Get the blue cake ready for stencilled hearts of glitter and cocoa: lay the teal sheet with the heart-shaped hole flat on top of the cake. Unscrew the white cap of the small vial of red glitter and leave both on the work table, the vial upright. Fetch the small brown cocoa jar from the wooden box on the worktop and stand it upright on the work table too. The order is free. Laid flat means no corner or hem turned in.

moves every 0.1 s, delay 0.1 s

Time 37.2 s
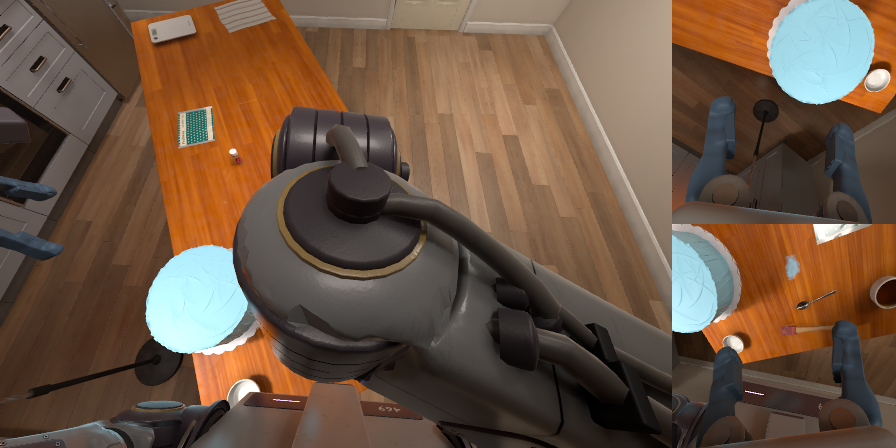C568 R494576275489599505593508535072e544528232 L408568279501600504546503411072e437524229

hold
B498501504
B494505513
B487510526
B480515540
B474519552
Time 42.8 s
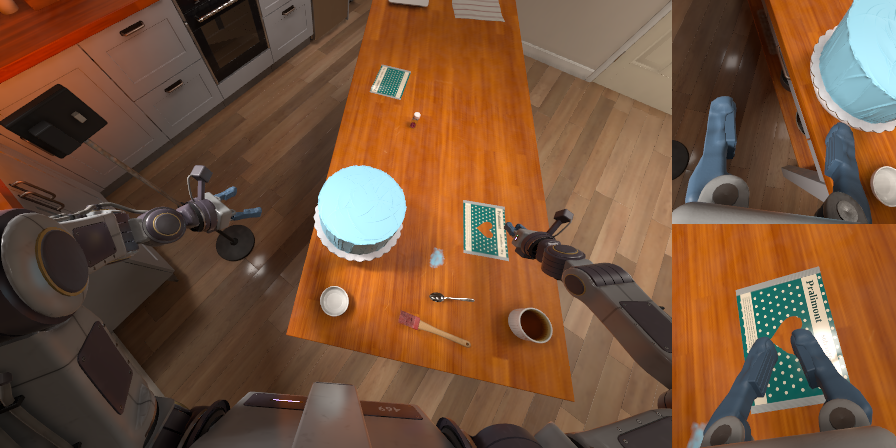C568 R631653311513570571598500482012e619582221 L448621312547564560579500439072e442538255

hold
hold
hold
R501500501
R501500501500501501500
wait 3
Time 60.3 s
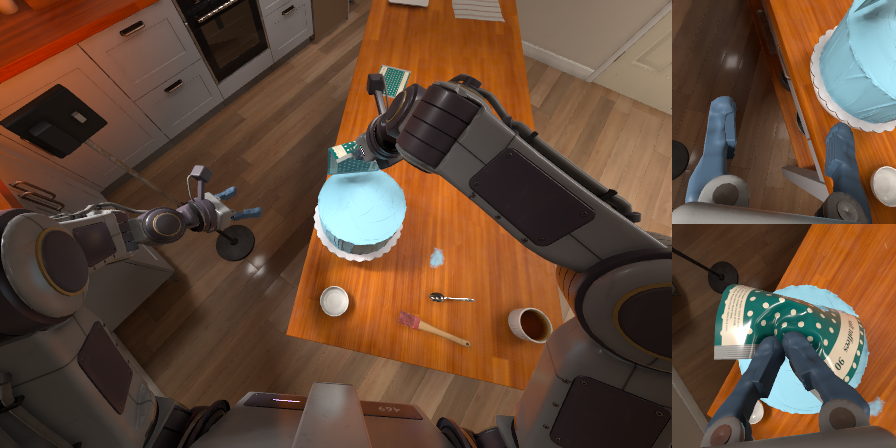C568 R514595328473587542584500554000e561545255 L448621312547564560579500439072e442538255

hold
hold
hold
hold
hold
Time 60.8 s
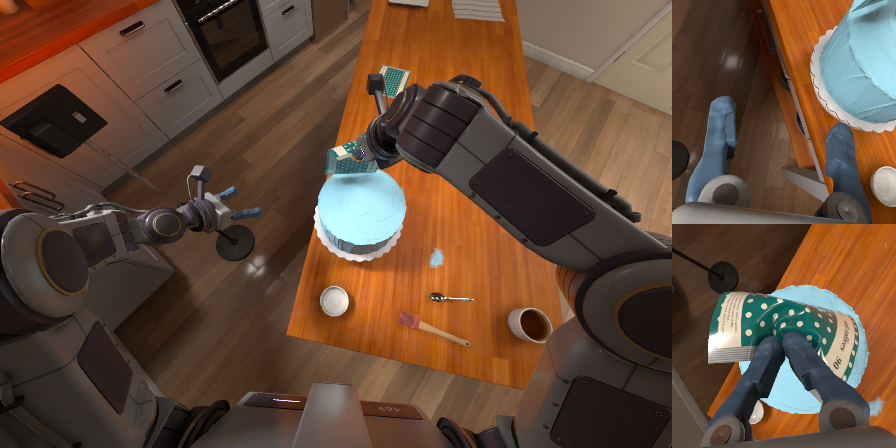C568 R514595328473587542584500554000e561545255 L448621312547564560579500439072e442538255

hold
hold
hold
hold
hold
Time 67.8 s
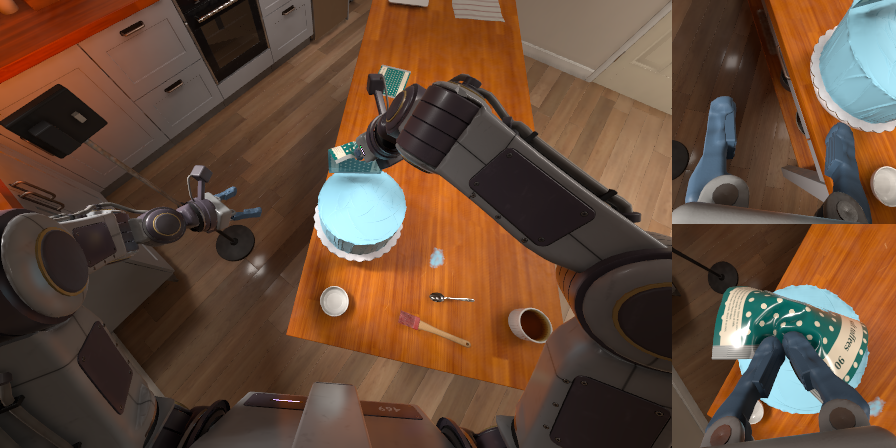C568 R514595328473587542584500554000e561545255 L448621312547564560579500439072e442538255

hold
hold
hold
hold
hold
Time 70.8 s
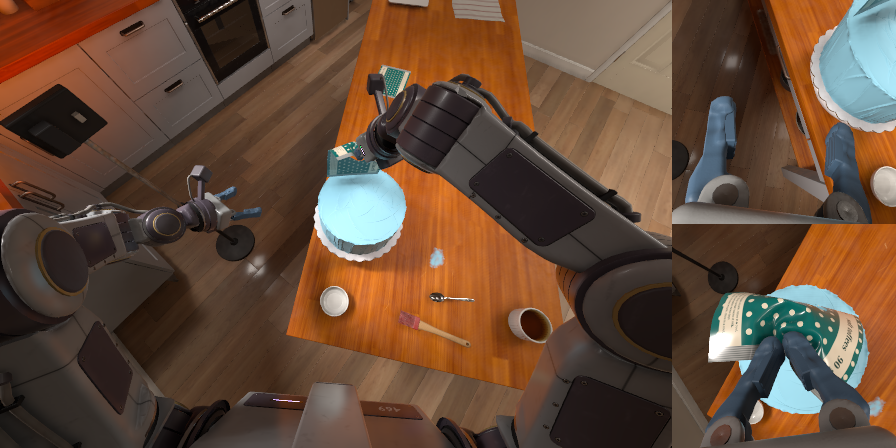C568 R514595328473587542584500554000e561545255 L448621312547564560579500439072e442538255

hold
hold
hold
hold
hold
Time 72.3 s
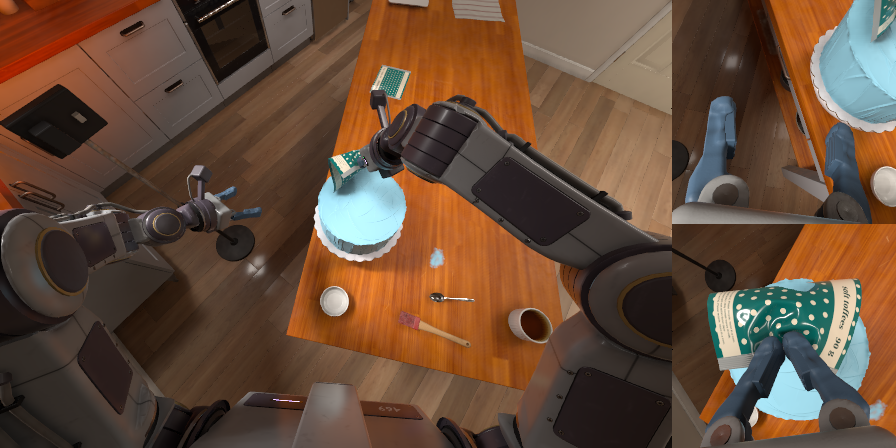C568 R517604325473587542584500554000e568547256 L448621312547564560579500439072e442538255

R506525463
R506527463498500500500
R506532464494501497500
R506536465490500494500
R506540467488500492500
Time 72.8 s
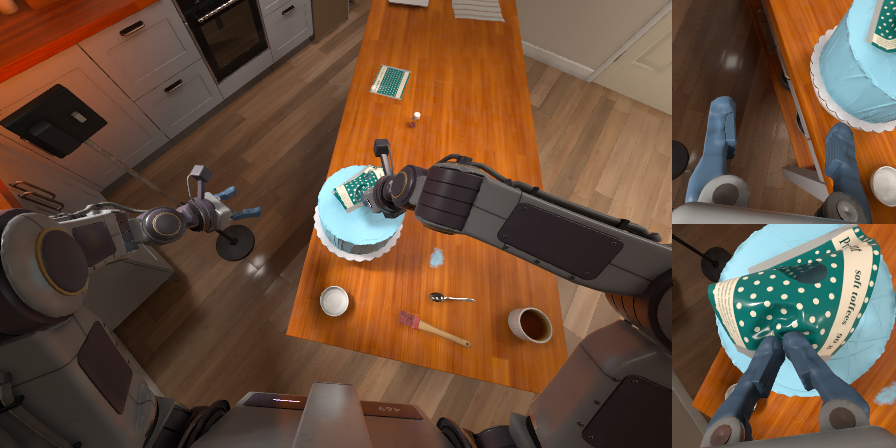C568 R519617309476589538584500554000e576548254 L448621312547564560579500439072e442538255

R506540469487500492500
R505535476490500494500
R503529483
R502523489
R501519492
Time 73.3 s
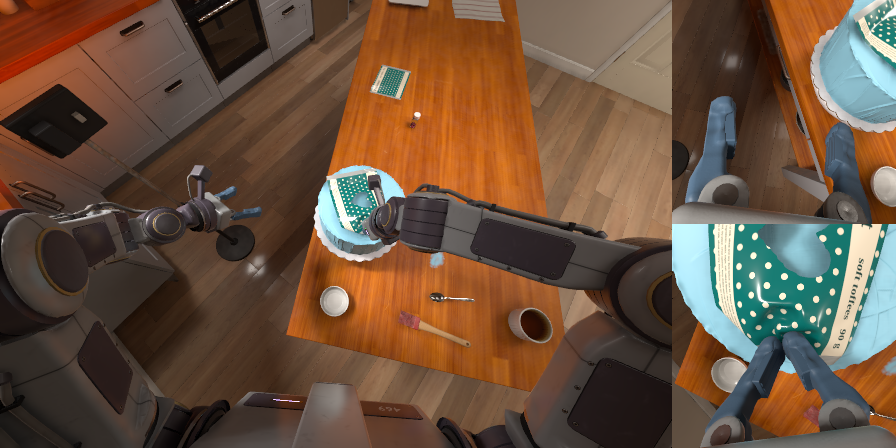C568 R522631300483595527584500554000e575552257 L448621312547564560579500439072e442538255

R500512495499500500500
R500506498
hold
hold
hold
hold
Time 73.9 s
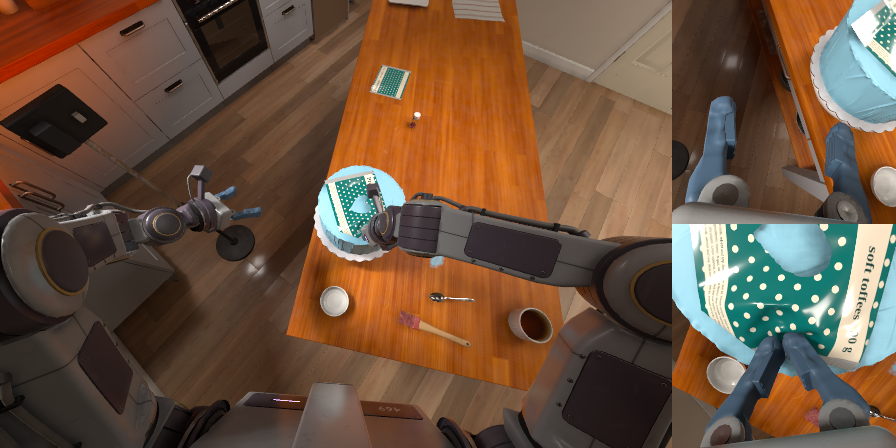C568 R522634298483595526584500554000e575553258 L448621312547564560579500439072e442538255

hold
hold
hold
hold
hold
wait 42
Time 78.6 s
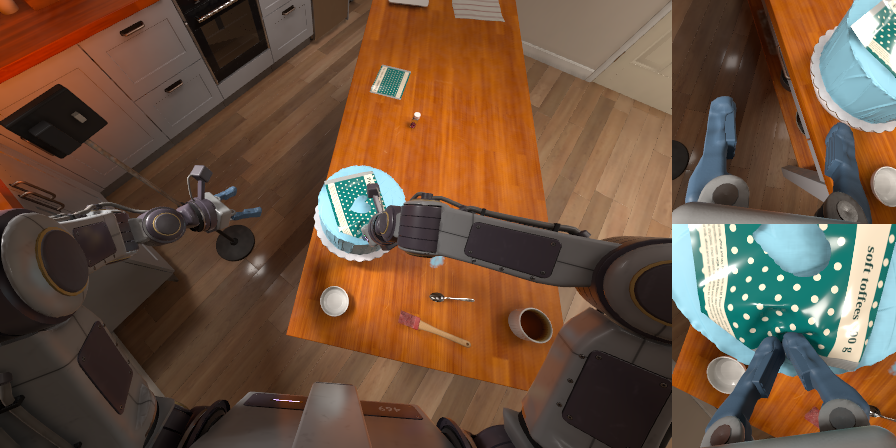C568 R522634298483595526584500554000e575553258 L448621312547564560579500439072e442538255

hold
hold
hold
hold
hold
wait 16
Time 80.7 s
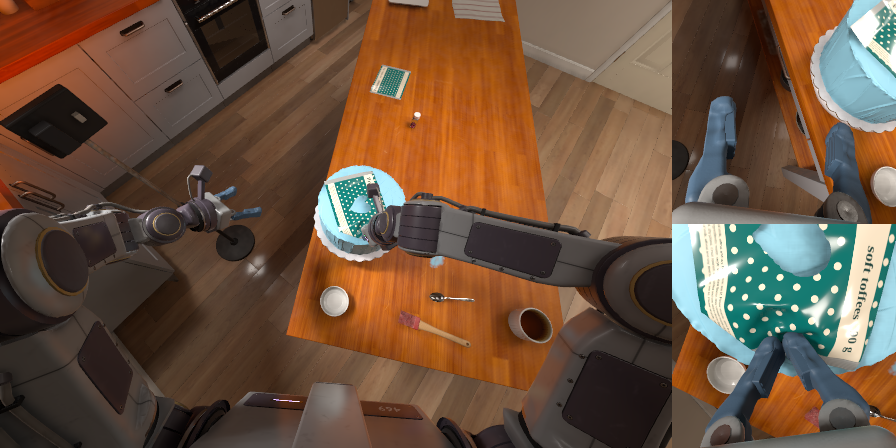C568 R522634298483595526584500554000e575553258 L448621312547564560579500439072e442538255

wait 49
R500492501
R500483503
R501477506498503498500
R502477510495505497500
R503479513491508495500
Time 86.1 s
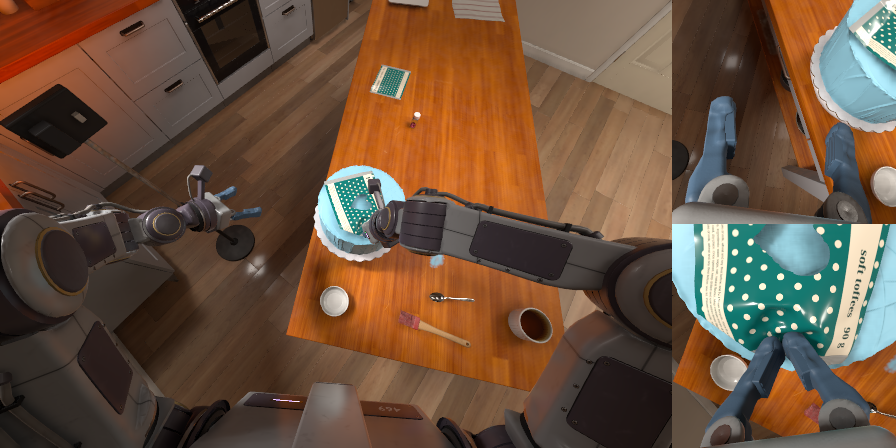C568 R522629300485596525585500552000e573550257 L448621312547564560579500439072e442538255

R503480515490510495500
R502486511492508496500
hold
hold
hold
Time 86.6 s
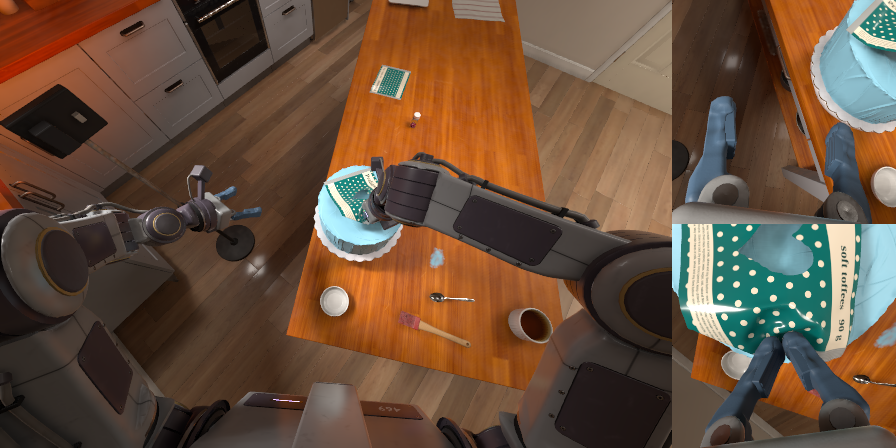C568 R523622304492598516590500543000e566548257 L448621312547564560579500439072e442538255

hold
hold
hold
hold
hold
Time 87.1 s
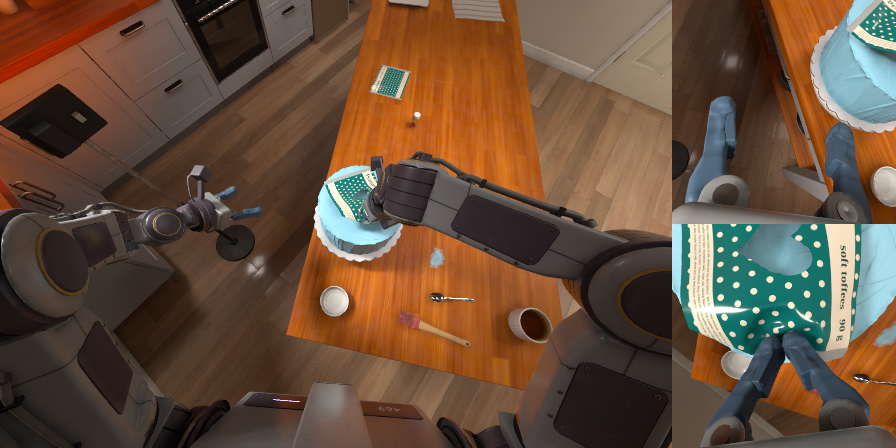C568 R523623304492598516590500543000e566548257 L448621312547564560579500439072e442538255

hold
hold
hold
hold
hold
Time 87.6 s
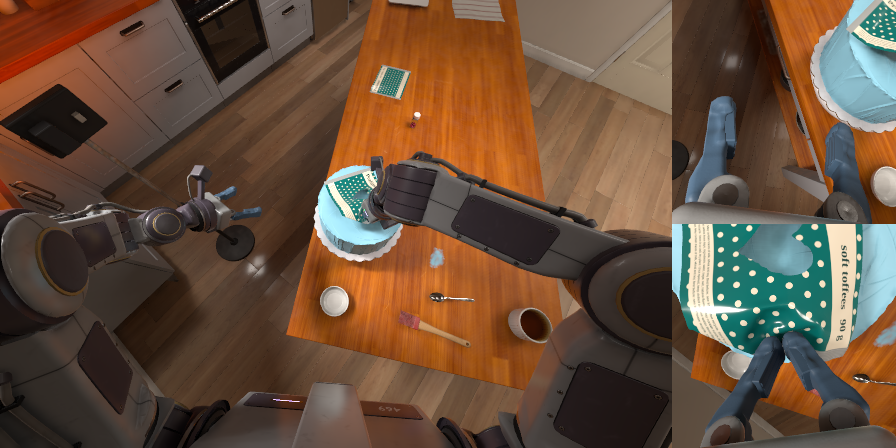C568 R523623304492598516590500543000e566548257 L448621312547564560579500439072e442538255

hold
hold
hold
hold
hold
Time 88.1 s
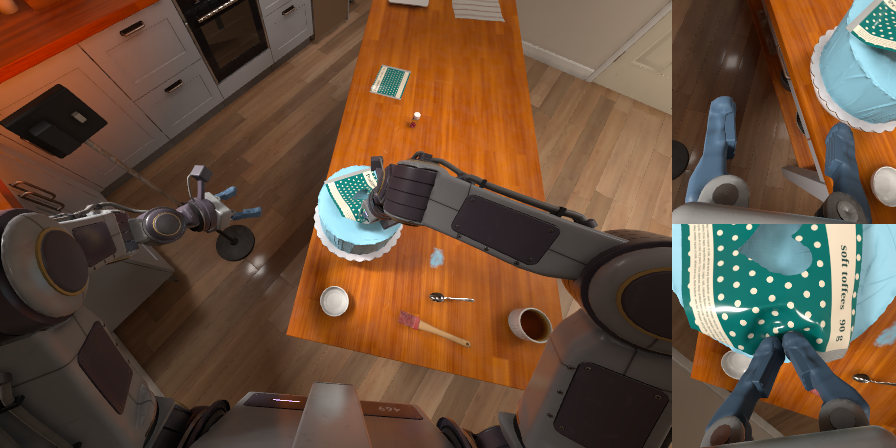C568 R523623304492598516590500543000e566548257 L448621312547564560579500439072e442538255

hold
hold
hold
hold
hold
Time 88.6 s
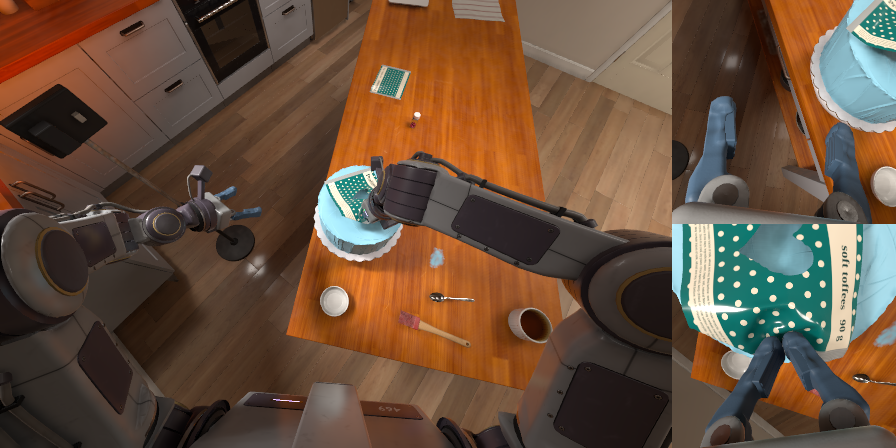C568 R523623304492598516590500543000e566548257 L448621312547564560579500439072e442538255

hold
hold
hold
hold
hold
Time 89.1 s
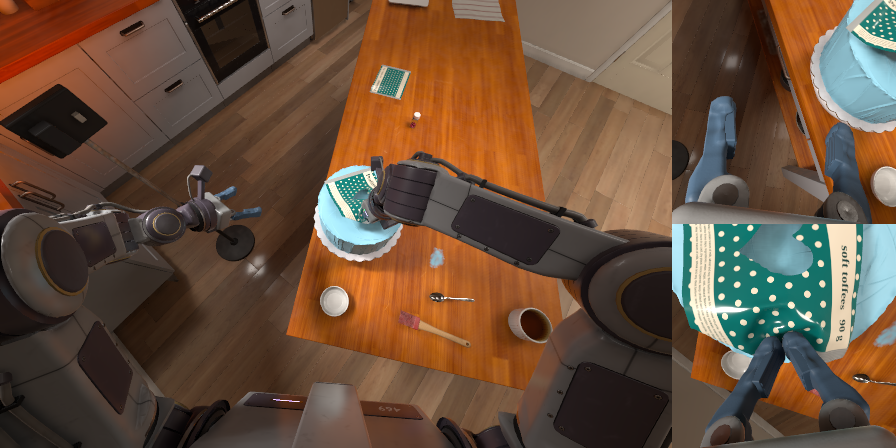C568 R523623304492598516590500543000e566548257 L448621312547564560579500439072e442538255

hold
hold
hold
hold
hold
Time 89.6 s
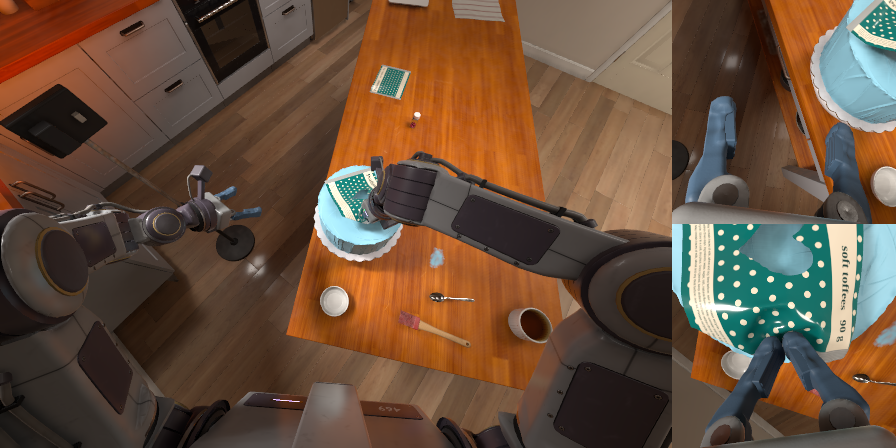C568 R523623304492598516590500543000e566548257 L448621312547564560579500439072e442538255

hold
hold
hold
hold
hold
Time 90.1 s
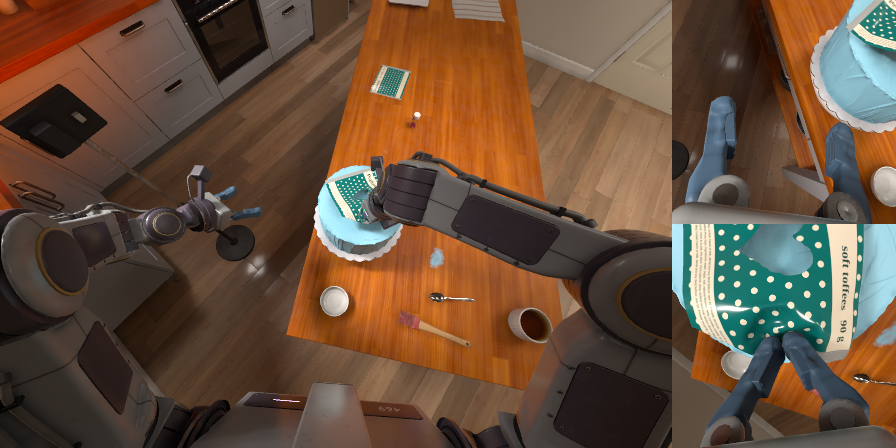C568 R523623304492598516590500543000e566548257 L448621312547564560579500439072e442538255

hold
hold
hold
hold
hold
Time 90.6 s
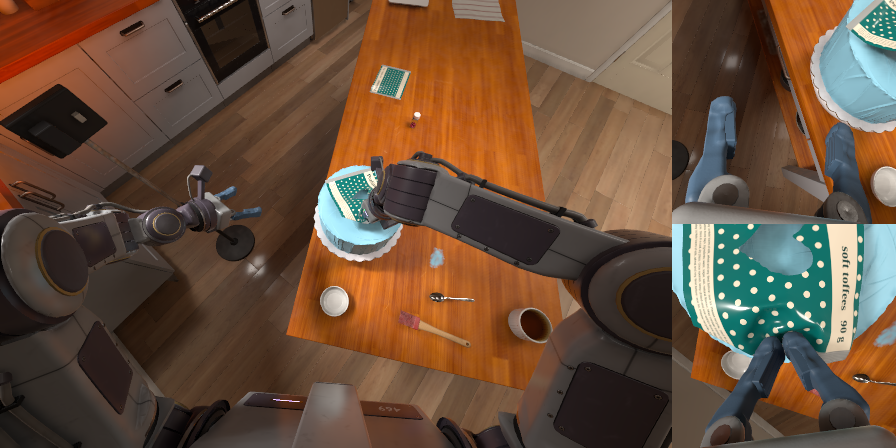C568 R523623304492598516590500543000e566548257 L448621312547564560579500439072e442538255

hold
hold
hold
hold
hold
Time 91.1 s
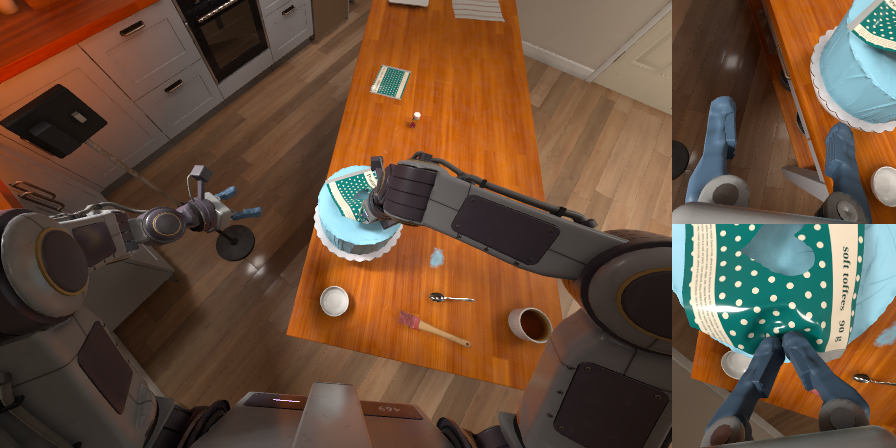C568 R523623304492598516590500543000e566548257 L448621312547564560579500439072e442538255

hold
hold
hold
hold
hold
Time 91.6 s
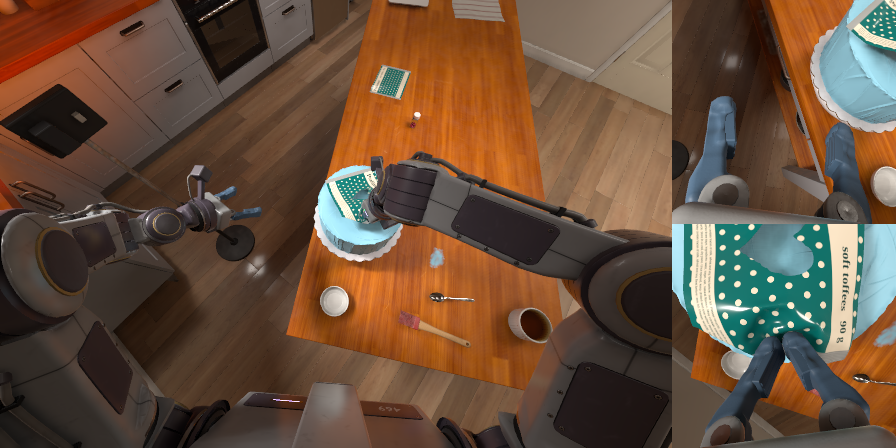C568 R523623304492598516590500543000e566548257 L448621312547564560579500439072e442538255

hold
hold
hold
hold
hold
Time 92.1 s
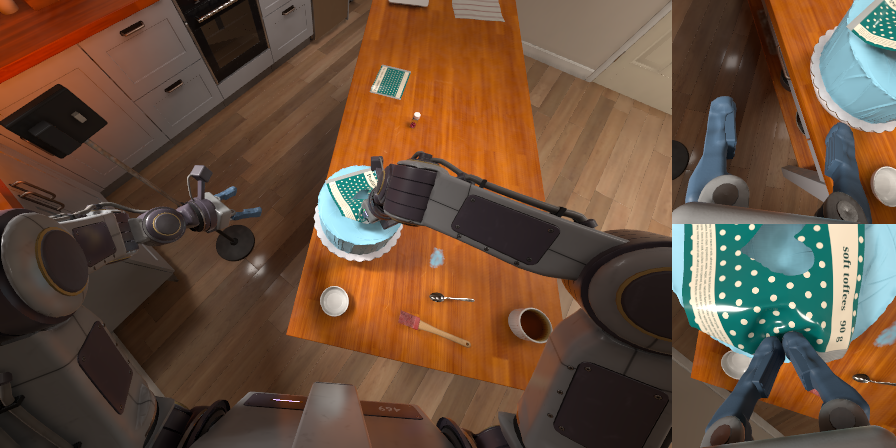C568 R523623304492598516590500543000e566548257 L448621312547564560579500439072e442538255

hold
hold
hold
hold
hold
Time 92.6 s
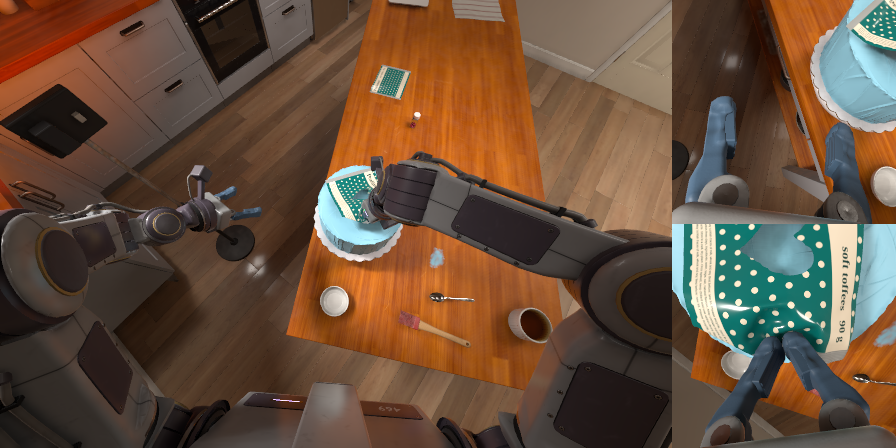C568 R523623304492598516590500543000e566548257 L448621312547564560579500439072e442538255

L507506502499501494500
L514511504497502488500
L519515506496503483500
L519516506496503482500
L519516506497503482500
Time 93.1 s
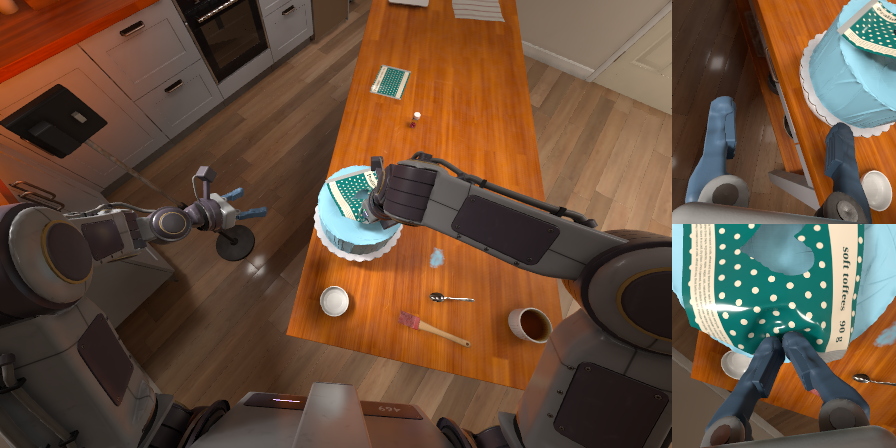C568 R523623304492598516590500543000e566548257 L452624314557559557576487437072e435544260

L519516506497503482500
L519516506496502481500
L519516506496503481500
L519516505496503481500e477537512
L518514505497502483500e477537509
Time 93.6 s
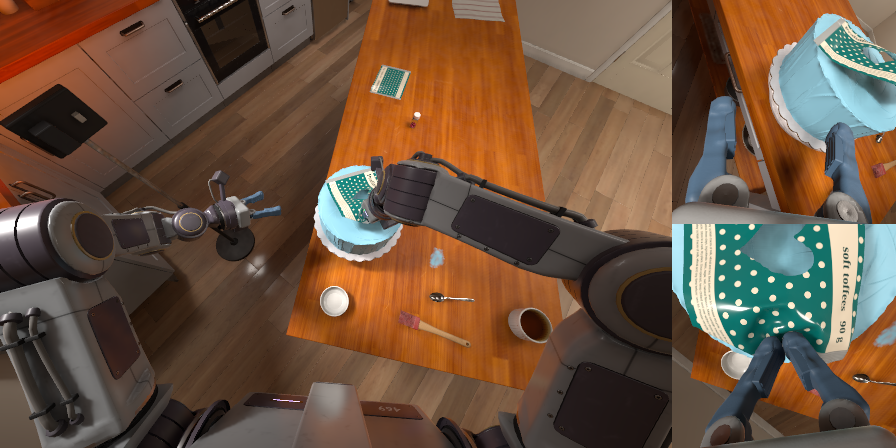C568 R523622304492598516590500543000e566548257 L462632317575542551565461435072e426559266

L512509504498501488500e482526504
hold
hold
L500501500500500499500
hold
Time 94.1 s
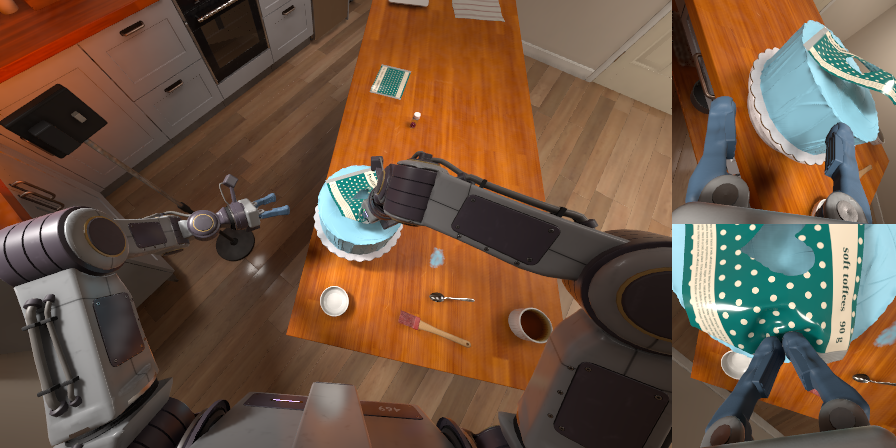C568 R523622304492598516590500543000e566548257 L465634318580534549560453435072e421565267

hold
hold
hold
hold
hold
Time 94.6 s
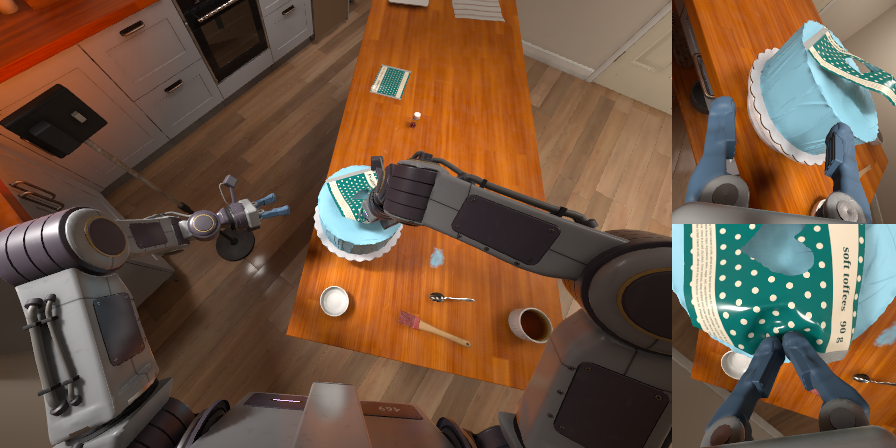C568 R523622304492598516590500543000e566548257 L465635318580534549560453435072e421566267

hold
hold
hold
hold
hold
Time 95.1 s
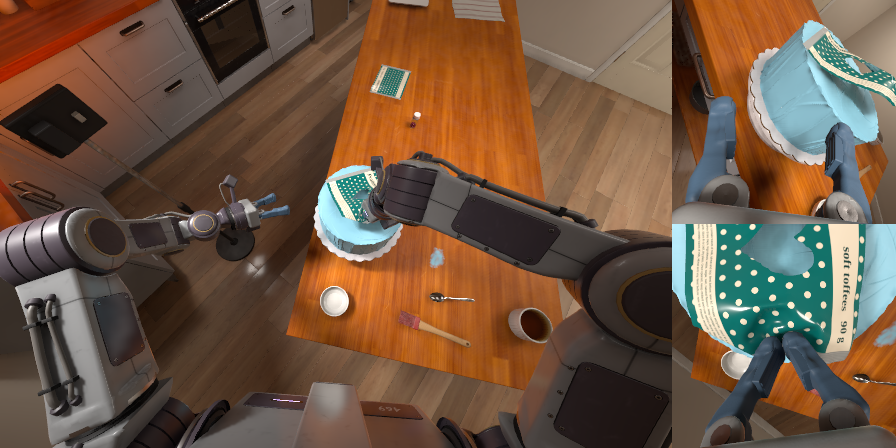C568 R523622304492598516590500543000e566548257 L465635318580534549560453435072e421566267

hold
hold
hold
hold
hold
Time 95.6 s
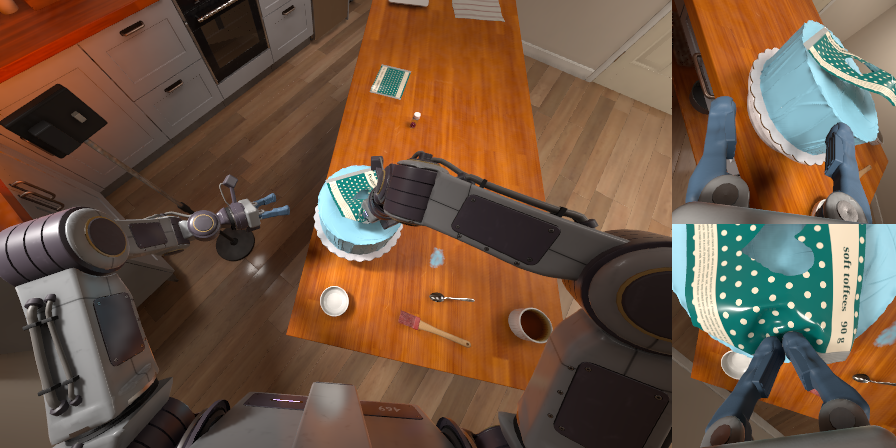C568 R523622304492598516590500543000e566548257 L465635318580534549560453435072e421566267

hold
hold
hold
hold
hold
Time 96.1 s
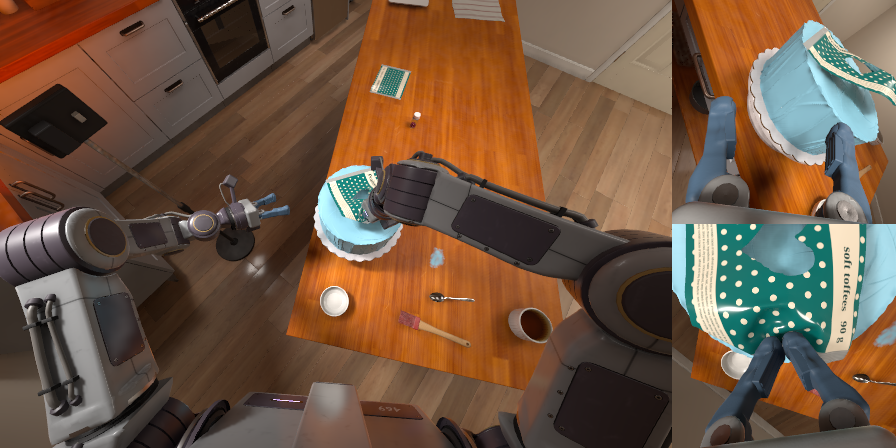C568 R523622304492598516590500543000e566548257 L465635318580534549560453435072e421566267

hold
hold
hold
hold
hold
hold
